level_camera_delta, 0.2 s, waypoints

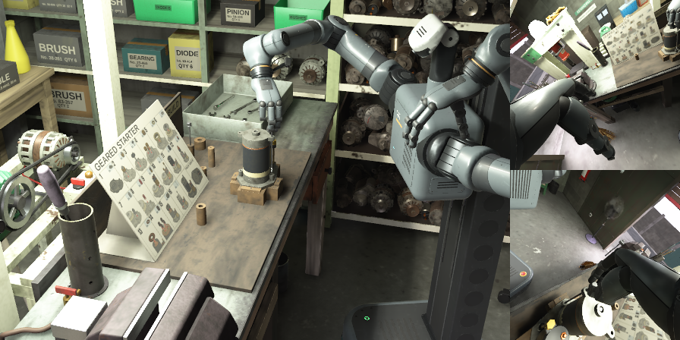R 44 806 1675, 0 100 -7, 21 -7 -97, 5, tips 17 38 123, 25 59 124, 6 59 124, -14 43 56. L 369 598 1197, 0 100 -1, 100 0 8, 96, tips 17 13 122, 29 -106 123, 6 -107 125, -18 -107 121. Base. Camera 1848, 0 49 87, 100 1 0

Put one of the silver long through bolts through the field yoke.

R500507500500500500495t501513496i499493497m500491496r500500500 L500500500
